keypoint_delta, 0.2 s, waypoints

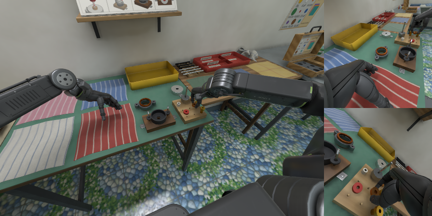R 155 394 420, 0 100 0, -29 0 96, 10, tips 13 24 105, 13 55 106, 5 37 54, -8 34 49, -18 34 44. L -213 383 355, 39 83 -41, -35 -28 -90, 81, tips 13 10 103, 18 -89 104, 3 -90 105, -11 -90 102, -24 -88 86. Base. Head -20 45. Camera 467, 0 71 71, 100 0 0

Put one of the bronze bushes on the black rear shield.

R476467492499500510503500490t501508498i501492498m500500500r500500500l500500500 B500500500 E500500
